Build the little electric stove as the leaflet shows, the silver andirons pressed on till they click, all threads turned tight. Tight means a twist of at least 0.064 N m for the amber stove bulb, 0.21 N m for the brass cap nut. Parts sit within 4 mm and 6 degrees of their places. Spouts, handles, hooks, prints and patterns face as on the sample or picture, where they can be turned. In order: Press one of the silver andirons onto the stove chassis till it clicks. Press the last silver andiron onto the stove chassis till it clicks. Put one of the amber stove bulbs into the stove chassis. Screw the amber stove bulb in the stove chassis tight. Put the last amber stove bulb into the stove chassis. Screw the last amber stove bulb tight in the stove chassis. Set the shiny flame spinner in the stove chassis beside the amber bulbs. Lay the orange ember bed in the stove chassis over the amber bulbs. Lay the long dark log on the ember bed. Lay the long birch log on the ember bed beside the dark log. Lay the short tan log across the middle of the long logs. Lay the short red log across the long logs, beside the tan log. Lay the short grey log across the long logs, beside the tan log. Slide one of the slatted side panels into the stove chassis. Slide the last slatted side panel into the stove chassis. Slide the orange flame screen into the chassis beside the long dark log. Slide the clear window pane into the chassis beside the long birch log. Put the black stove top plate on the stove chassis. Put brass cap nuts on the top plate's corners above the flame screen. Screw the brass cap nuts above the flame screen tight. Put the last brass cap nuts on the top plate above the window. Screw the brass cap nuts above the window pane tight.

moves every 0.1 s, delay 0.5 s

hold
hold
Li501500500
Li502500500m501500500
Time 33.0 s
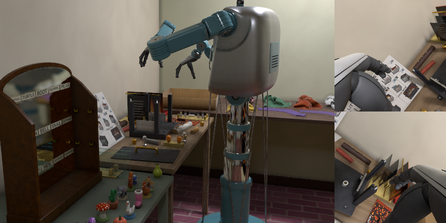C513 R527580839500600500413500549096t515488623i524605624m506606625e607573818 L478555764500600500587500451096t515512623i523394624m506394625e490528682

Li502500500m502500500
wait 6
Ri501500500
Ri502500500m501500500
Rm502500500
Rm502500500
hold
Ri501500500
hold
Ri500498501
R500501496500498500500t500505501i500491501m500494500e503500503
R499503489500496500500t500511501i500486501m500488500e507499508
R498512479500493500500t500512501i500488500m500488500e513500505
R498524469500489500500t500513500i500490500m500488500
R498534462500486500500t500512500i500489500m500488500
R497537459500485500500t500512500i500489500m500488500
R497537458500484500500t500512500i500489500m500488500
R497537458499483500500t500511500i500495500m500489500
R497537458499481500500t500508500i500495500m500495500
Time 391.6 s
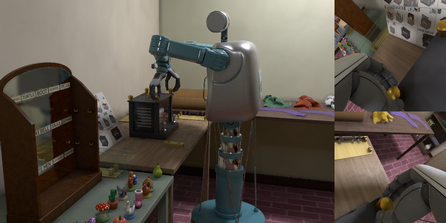C513 R505601850480598496596521520025t515526625i524566626m507568626e536540895 L484601782510598518546479586026t514473625i524433625m507432625e489527727

R500500499500515500500t500510497i499494498m500496498 L500500501500515500500t501486496i499504498m499505497
R500500499500529500500t501509498 L499500501500529500500t501486496i499506498m499507497e502496491
R500500498500544500500 L498500501500544500500t500487497i499507498
R499500498500555500500e513501515 L499500501500555500500e505495475
R499500498500559500500 L499500502500559500500
R498500498500559500500 L499500502500559499500
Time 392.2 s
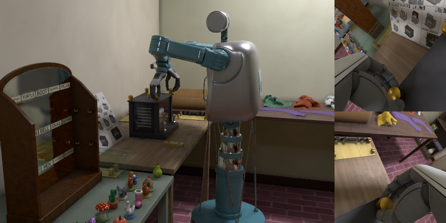C513 R504601850480598495596521521022t515528624i524564626m506565626e536539895 L484601782510598518545480587023t515474624i524437625m507435626e489527727

R498500498500559500500t502511497i498493498m499494498e523497521 L500500501500559499500e509503465
R498500499500559500500t502513497 L500500501501559500500
R497500500500559501500i498492498 L501500501501559500500e511503470
R497500500500557501500e523491516 L501500501500558500500
R497500500500555500500 L501500501500555499500
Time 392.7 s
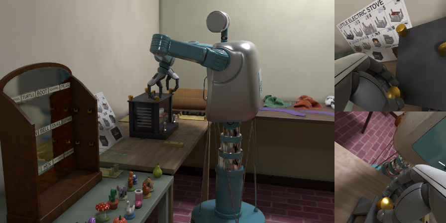C513 R504601850483598512582521447022t514528624i525564625m507566625e541539901 L484601782520598506594480529021t516473624i524437625m506436625e491526718

R498500501500552500500e517483508 L500500500500552499500
R498500501500551500500 L500500500500551499500
R498500501500551500500 L500501500500551500500t498488497e497516499
R498500501500552500500e503495501 L500501499500551500500e494523503
R498500502500552500500 L500500499500551499500
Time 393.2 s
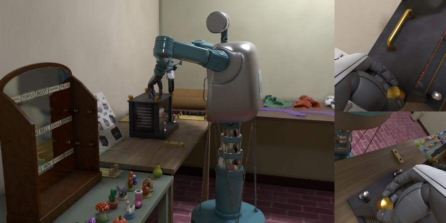C513 R504601850501598521495521402021t515528624i524564626m506565625e553537911 L484601783515598485571479433021t516473624i524437625m506436625e495527703

R499500502500554500500e493504496 L500500499500553499500e493511509
R499500502500557500500 L500501498500556499500
R500500502500559500500 L500501498499558500500t496488497
R500500502500559500500e475495481 L500501498499559500500
R500500502500559500500 L499500498499560500500
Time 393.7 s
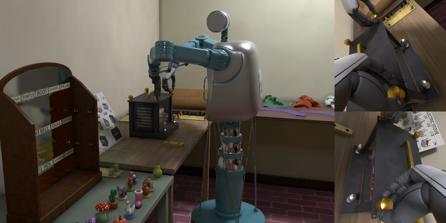C513 R504601850518598512419521445021t515528625i524564626m506565625e558531913 L484601783497598479489479403021t517472624i524437625m506436625e495533701

R501500502500559500500e474495476 L499500499499560500500e493501531
R501500502500553500500e478492477 L499501499499552499500
R501500501500540500500 L499500500499539500500e497494522
Rt501507498i499496499m500497499 Lt499494499i499504499m500504499
R500500500500495500500t501500500i500501500m500500501 L500500502500496500500t501500500i500499500m500500501
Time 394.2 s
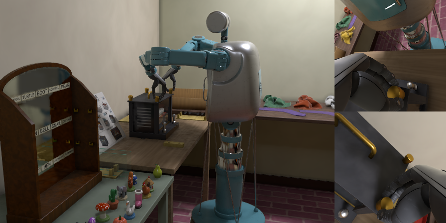C513 R504601850519598491411521539021t515528625i524564626m506565625e550531908 L485601782481598491412479457021t515472624i524436625m506435625e490539712

R499500500500473500500t500499500m500501500 L500500502500473500500t500501500i500499500m500499500
R498500499500455500500t500499500i500502500m500502500e518499517 L500501503500454500500t500501500i500498500m500499500e503500482
R498500499500444500500t499498500i500502500m500502500 L499501503500443500500t500502500i500498500m500498499
R499500498500441500500t499498500i500503500m500503500e527501523 L499500502500440500500t500503500i500498500m500498500e508494470
R500500498500441500500t499495500i500505500m500505500 L499499502500440499500t500505500i499495500m500495500
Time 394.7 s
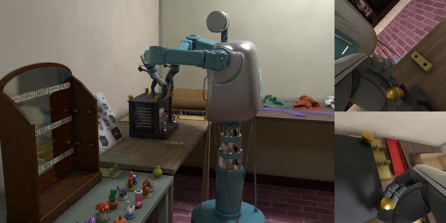C513 R504601850507598480464521591022t514528625i524564626m506565625e541529899 L484601782480598507407479530021t514472624i524437625m506435625e487539723

R500500498500441500500t500496500m500504500 L499500502500441499500i499495500
R500501499500442500500t500498500e520504514 L498500501500442500500t501502500m500498500e511490474
R500500499500444500500 L498500501501444500500i500499500
R501499499500446500500 L499499501501446500500i500501500e509483484
R501500498500447500500 L499500500501448499500
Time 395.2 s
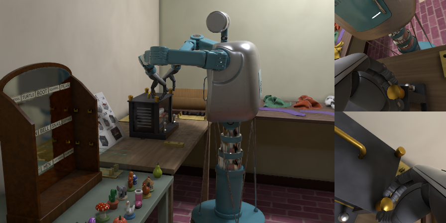C513 R504601850519598492411521540028t515525625i524568626m506568626e550529907 L484602782480598491412478457027t514474625i525432626m506432625e489538713

R501500499500448500500 L498500500500449499500
R501500499500448500500 L498500499500448499500
R502500499500448500500 L499500499500448500500
R502501500500446500500e481510489 L499500499500446501500
R502501501500443500500 L498500499500443500500
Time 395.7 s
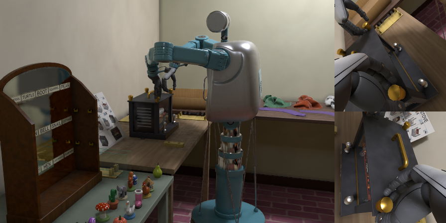C513 R504601850518598512419521445035t515522625i524572626m506571626e558532913 L484602782497598479491479403035t515478625i524428626m506428626e495532701

R502500501500441500500e477505483 L498500499501441500500
R502500500500441500500 L499500499501440500500
R501500501500441500500 L500500498500441500500
R501501502500441500500e478502479 L500500498500441500500e492499535
R500500502500441500500 L500500498500441500500
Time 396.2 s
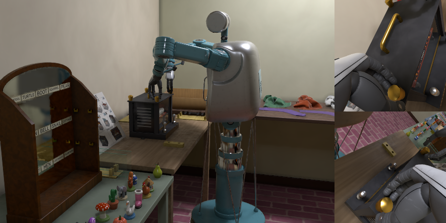C513 R504601850501598521496521402035t515522625i524572626m506572626e553537911 L484602782515598485572479434034t515478625i524429626m506428626e495528703

R501500502500441501500t501503500i500497500m501498500e484496482 L501499499500441500500t500498500i500502500m500502500
R500500501500450500500t501507500i500493500m501494500 L502500499499450500500t500495500i500506500m500506500
R500500501501463500500 L502500499499463500500t500495500
R500500501500479500500t500506500i500493500m500494500 L501500500500479501500t500495500i500506500m500506500
R500500500500491500500t500501500i500498500 L500500500500491500500t500499500i500506500m500506500
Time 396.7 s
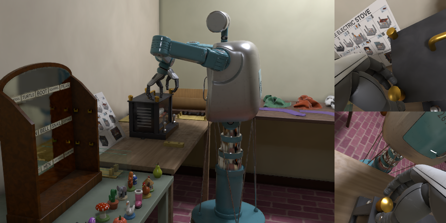C513 R504602850482598511583521449035t515522625i524572626m506572626e541540901 L484602782520598507593479531034t515478625i524429626m506428626e490527717

Rt500505499i499496499m499498499 L500501500500498500500t500499500i500502500m500501500
Rt500511497i499495498m499496498 Lt501494498i499503499m500503498
Rt500515495i499492497m500494497 Lt501488497i499504498m500504497
R500500500500504501500t500514496 L500500500500503500500t502485496i499506498m500506497
R500500499500513501500t500514496i499492498m500493498 L499500500500513500500e501495497
